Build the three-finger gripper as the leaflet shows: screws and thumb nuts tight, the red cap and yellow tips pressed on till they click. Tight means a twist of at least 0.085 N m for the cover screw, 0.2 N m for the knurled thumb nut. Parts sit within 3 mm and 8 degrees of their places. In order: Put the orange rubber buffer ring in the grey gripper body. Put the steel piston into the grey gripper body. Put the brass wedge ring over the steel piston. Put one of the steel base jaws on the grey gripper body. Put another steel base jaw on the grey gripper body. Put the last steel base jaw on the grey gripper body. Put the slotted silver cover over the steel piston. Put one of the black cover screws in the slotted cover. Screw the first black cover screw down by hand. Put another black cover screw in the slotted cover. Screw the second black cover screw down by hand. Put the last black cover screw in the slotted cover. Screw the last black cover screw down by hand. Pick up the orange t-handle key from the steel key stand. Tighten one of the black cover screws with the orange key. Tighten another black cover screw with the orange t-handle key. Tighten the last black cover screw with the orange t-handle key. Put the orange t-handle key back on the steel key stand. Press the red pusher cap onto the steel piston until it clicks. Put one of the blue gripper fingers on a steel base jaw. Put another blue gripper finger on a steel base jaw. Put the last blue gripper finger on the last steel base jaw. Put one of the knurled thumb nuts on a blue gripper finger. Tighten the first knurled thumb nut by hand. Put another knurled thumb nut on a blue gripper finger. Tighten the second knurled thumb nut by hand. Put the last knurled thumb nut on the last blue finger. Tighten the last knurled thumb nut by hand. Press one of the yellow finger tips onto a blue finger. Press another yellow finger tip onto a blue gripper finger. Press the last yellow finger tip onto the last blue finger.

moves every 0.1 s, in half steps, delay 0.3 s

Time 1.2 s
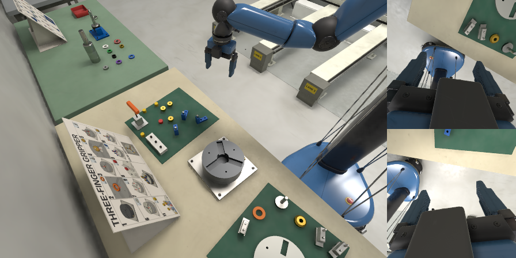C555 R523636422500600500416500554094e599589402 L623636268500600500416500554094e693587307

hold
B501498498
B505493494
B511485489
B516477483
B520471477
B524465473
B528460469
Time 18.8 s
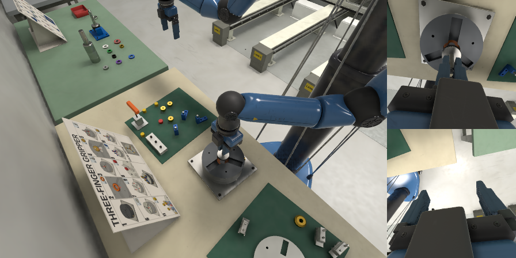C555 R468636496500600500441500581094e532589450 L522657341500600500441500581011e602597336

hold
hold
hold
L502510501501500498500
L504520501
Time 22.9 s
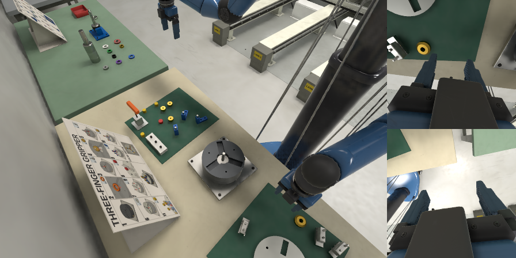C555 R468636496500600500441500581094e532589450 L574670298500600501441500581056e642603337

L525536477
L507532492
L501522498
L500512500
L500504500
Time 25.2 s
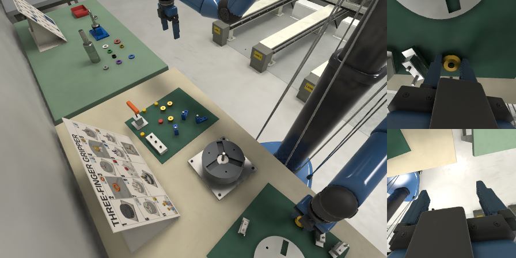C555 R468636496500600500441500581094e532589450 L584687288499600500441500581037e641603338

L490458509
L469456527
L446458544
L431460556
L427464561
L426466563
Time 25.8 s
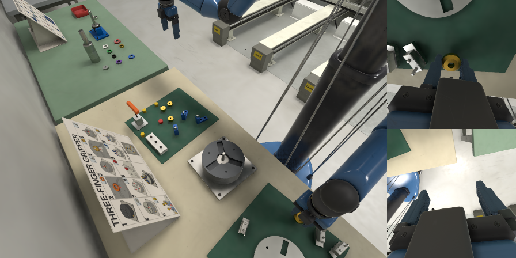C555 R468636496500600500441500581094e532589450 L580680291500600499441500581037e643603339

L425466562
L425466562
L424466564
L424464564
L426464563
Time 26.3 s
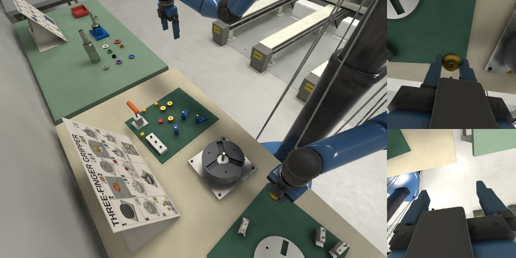C555 R468636496500600500441500581094e532589450 L561670308500600499441501581037e636604334

L426466563
L425466562
L425464562
L429468562501500498500
L441488551
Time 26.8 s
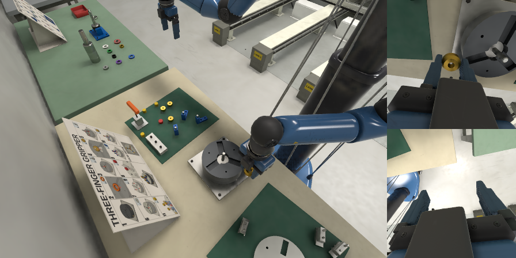C555 R468636496500600500441500581094e532589450 L538660327500600499441500581037e616601333

L457508536
L479516518
L494518506
L503514499
L503506499
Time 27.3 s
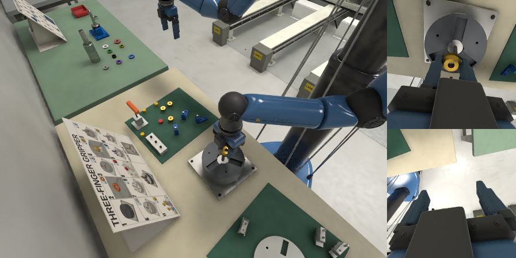C555 R468636496500600500441500581094e532589450 L523657340501600499441501581037e602597335

hold
L500502500
hold
hold
hold
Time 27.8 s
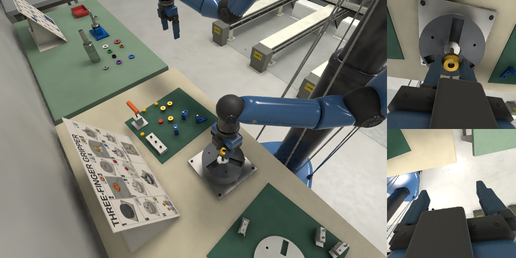C555 R468636496500600500441500581094e532589450 L522660341500600500441501581037e601597336

L500502500501502503500
L502506501
L502508501
L502508501
L500516500
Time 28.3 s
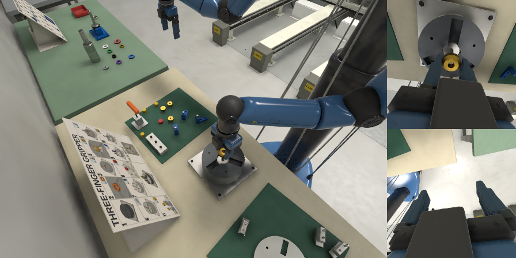C555 R468636496500600500441500581094e532589450 L522661341499600500442500581037e602597336

L500524500
L500528500
L500528500
L500526500
L500520500
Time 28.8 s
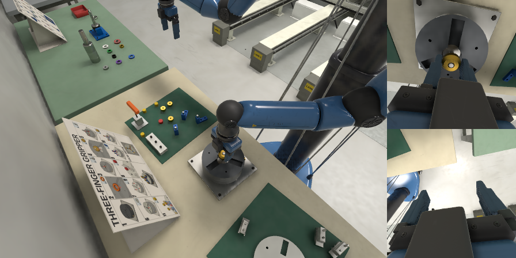C555 R468636496500600500441500581094e532589450 L522666341500600500442500581037e601597336

L500510500
L500502500
hold
hold
L500500500500500500515
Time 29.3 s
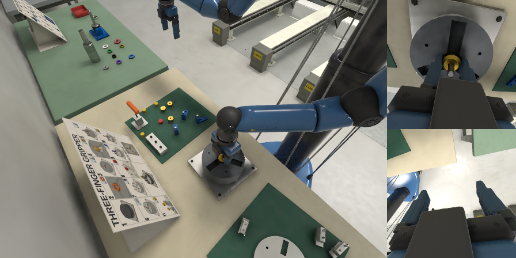C555 R468636496500600500441500581094e532589450 L522671341500600500442500581037e600596336

L500500500500500500509
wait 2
L502486501
L500462500
L506438494500498500500
L518422485500496500500
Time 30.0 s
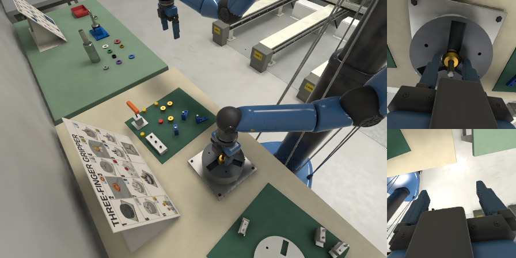C555 R468636496500600500441500581094e532589450 L522671341499600500442500581046e600596336

L539432469500492500488
L561464448500488500500
L575492433501484498500
L581508429501482498500
L583514430498480499500
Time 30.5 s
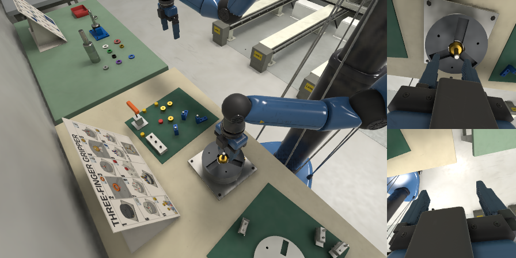C555 R468636496500600500441500581094e532589450 L526655337499600500439499579046e607599334

L580516431498482499500
L579516433501482498500
L579514433501482498500
L580514431498482499500
L581516429498482499500
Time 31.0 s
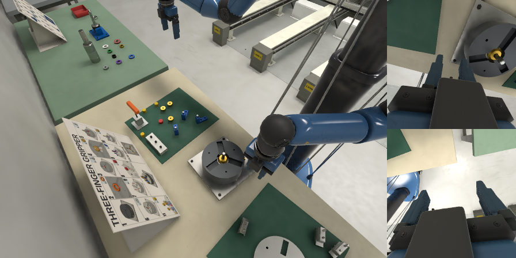C555 R468636496500600500441500581094e532589450 L547656318499600500427499568034e627603332

L581516429498482499500
L580516431499482497500
L578516430499482497500
L578516430498482499500
L577516432498482499500
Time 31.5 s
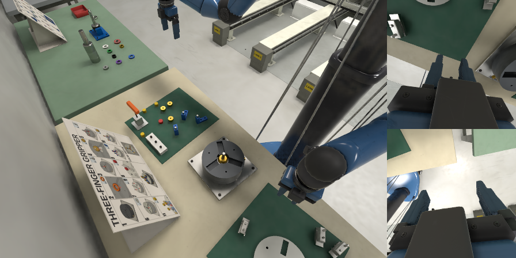C555 R468636496500600500441500581094e532589450 L569660299499600501416499554034e641603336

L574520437498484499500
L558528451499488497500
L532536471499492497500
L513536488
L504526495
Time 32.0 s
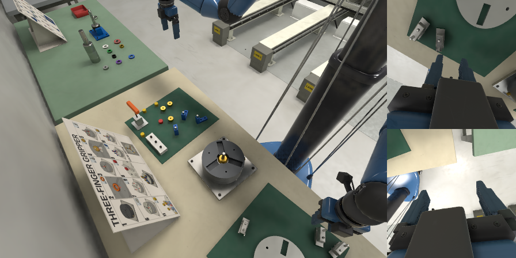C555 R468636496500600500441500581094e532589450 L591665281499600501408499539034e643603342

L501514498
hold
hold
hold
L499520502
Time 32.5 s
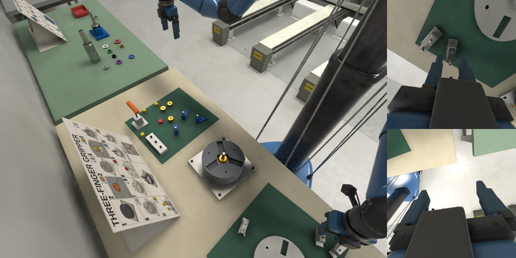C555 R468636496500600500441500581094e532589450 L595673277500600500407500536034e641603341

L501540503500498500500
L502544501
L501540498
L500526500
L500512500
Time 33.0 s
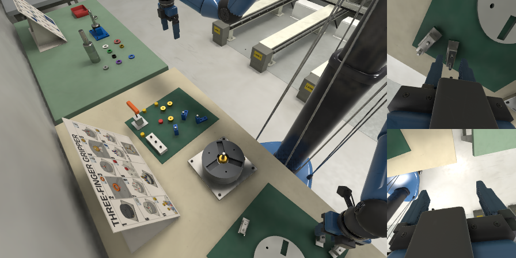C555 R468636496500600500441500581094e532589450 L595680277500600500406500535034e641603340

L500506500
L500504500
hold
hold
L500500500500500500476
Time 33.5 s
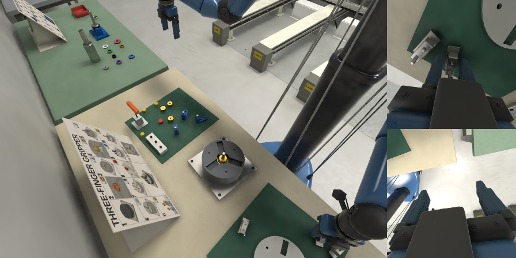C555 R468636496500600500441500581094e532589450 L595684277500600500406500535034e640603340

hold
hold
hold
hold
hold
L500500500500500500494
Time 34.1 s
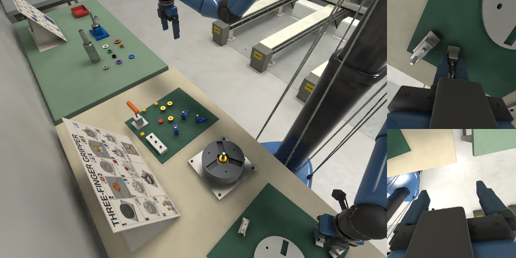C555 R468636496500600500441500581094e532589450 L595684277500600500406500535016e640603340

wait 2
L496478505
L489458513500498500500
L467454533500494500500
L444458554500490500500
L433464569500488500500
L429470574500486500500
L427470574502486501500
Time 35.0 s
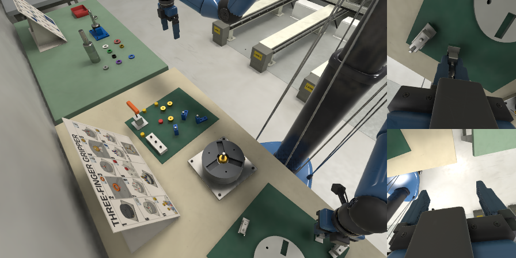C555 R468636496500600500441500581094e532589450 L591677281500600500406500533016e642603341

L427470574502486501500
L427470574502486501500
L425468573502486501500
L427468574502486501500
L426470576500486500500
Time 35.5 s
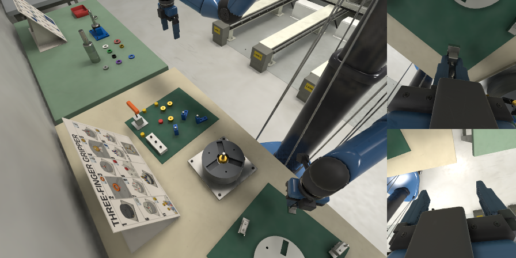C555 R468636496500600500441500581094e532589450 L570668303501600499402501520016e641603336

L424470575500486500500
L424468575502486501500
L427468574502486501500
L424468575499486502500
L426468576499486502500
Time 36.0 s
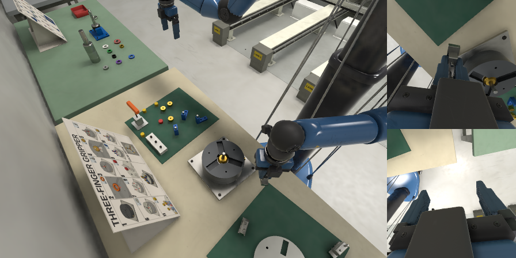C555 R468636496500600500441500581094e532589450 L552660321501600499400501508016e630603333

L427470574502488501500
L428482572502488501500
L433496567500488500500
L453526547500490500500
L473550527
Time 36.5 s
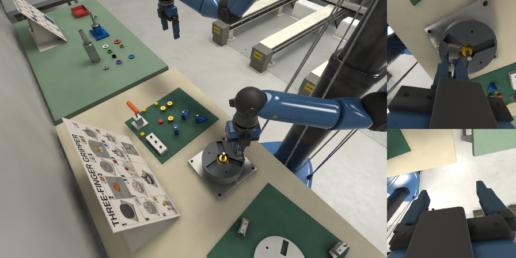C555 R468636496500600500441500581094e532589450 L531653342501600500400501495016e611600336

L490546511501498503500
L499530502
L503518497
L501508498
L500504500
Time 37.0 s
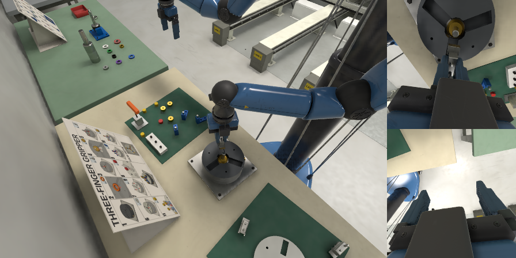C555 R468636496500600500441500581094e532589450 L520660354501600500401501488016e598595340

hold
hold
hold
hold
L503510499
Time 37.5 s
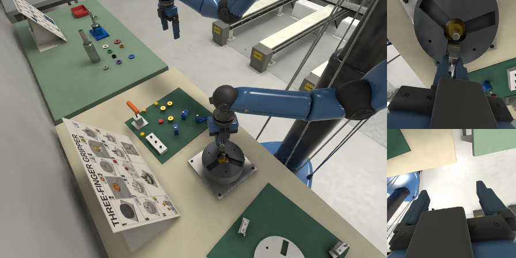C555 R468636496500600500441500581094e532589450 L520663354500600500401500488016e598595340

L504520499
L504516499
L502510501
L500510500
L500510500
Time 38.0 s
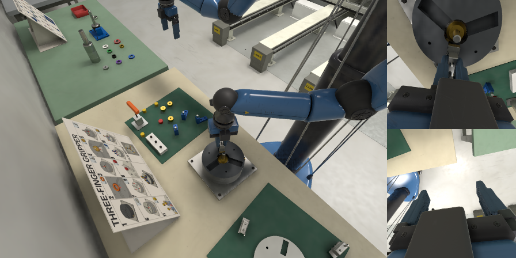C555 R468636496500600500441500581094e532589450 L521667353500600500401500488016e598595340

L500512500
L500512500
hold
L500500500
hold
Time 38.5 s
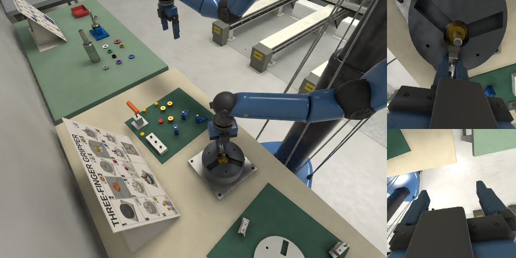C555 R468636496500600500441500581094e532589450 L521670354500600500401500488016e598595340

hold
L502500501500500500515
L502500501500500500509
hold
L500500500
L501486498
L500462494500502500500
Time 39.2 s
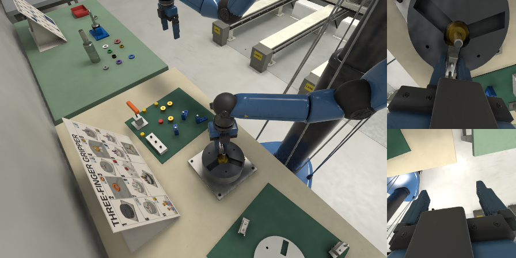C555 R468636496500600500441500581094e532589450 L521671354500600500401500488031e598595340

L505450474500506500500
L512450443500514500500
L520468416500520500509
L523492400500522500500
L524508392501524498500
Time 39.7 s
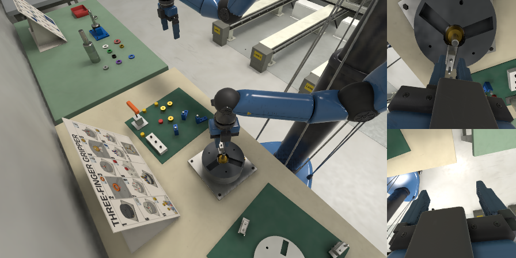C555 R468636496500600500441500581094e532589450 L521662349500600500400500491025e600596339

L524510392501526498500
L523510394498526499500
L523510395498524499500
L523510395498524499500
L521510393498524499500
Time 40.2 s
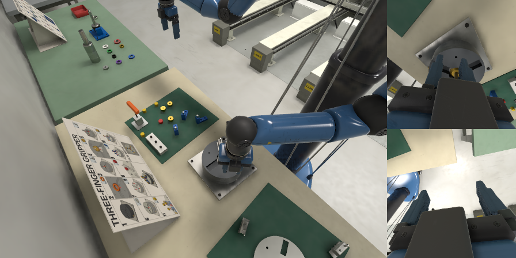C555 R468636496500600500441500581094e532589450 L527661321500600501401500514034e606599331

L523512395500524500500
L521514399500524500500
L516522421497518501500
L510534455497510501500
L504536482498506499500
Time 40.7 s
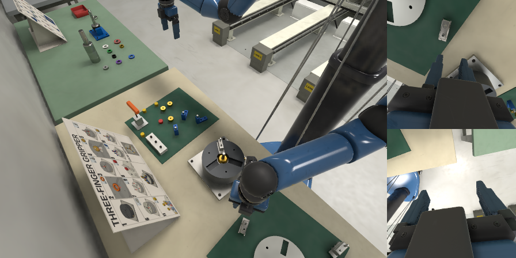C555 R468636496500600500441500581094e532589450 L534664292500600501407500537034e607598323

L501524496
L500512500
hold
hold
hold
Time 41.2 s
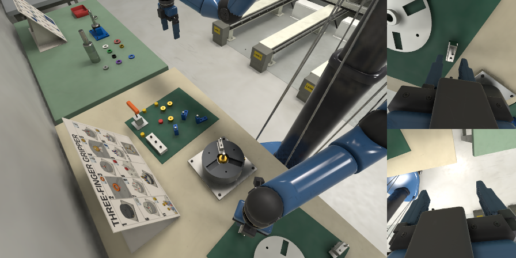C555 R468636496500600500441500581094e532589450 L535672283500600500410500544034e605597318

L501522503
L501542503
L499546502
L498540499
L500526500
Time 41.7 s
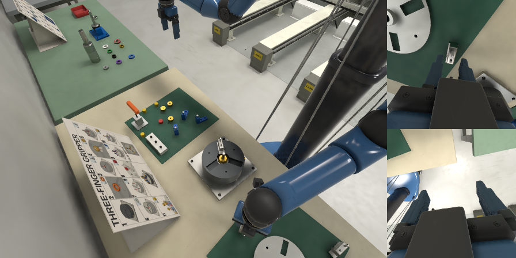C555 R468636496500600500441500581094e532589450 L536676283500600500410500544034e605597318

L502514501
L500506500
L500504500
hold
hold
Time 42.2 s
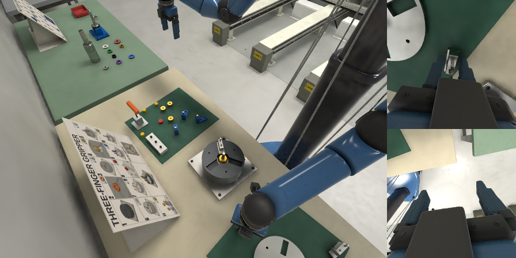C555 R468636496500600500441500581094e532589450 L535684283500600500410500544034e602595317

L500498500500500500476
hold
hold
hold
hold
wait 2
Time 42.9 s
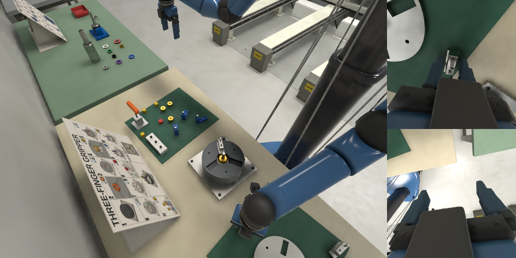C555 R468636496500600500441500581094e532589450 L535684284500600500410500544031e602595317

hold
L500480500
L498456506502502501500
L488438521500506500500
L481432542500512500500
L470442566500518500500
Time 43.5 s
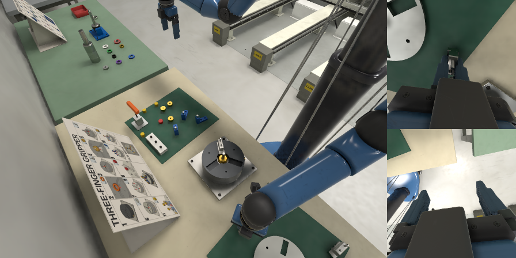C555 R468636496500600500441500581094e532589450 L536683284500600500410500544016e602596317

L462458582500522500500
L458466587500524500500
L458468589502524501500
L458470589502524501500
L458470587500524500500
